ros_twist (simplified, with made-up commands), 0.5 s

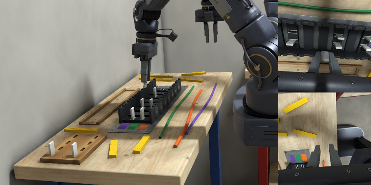R 297 -361 172, 0 0 -100, -100 2 0, 20. L 466 16 105, 10 5 -99, 1 100 5, 19. Base. Camera 42 1360 421, 31 -92 -25, -95 -30 -8

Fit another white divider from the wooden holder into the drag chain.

right_twist: {linear: {x: 0.000, y: -0.001, z: 0.000}, angular: {x: 0.00, y: 0.00, z: 0.00}}
right_gripper: {position: 0.020}
left_twist: {linear: {x: -0.057, y: -0.188, z: -0.066}, angular: {x: 0.03, y: -0.03, z: 0.00}}
left_gripper: {position: 0.000}
cmd_vel: {linear: {x: 0.000, y: 0.000}, angular: {z: 0.000}}
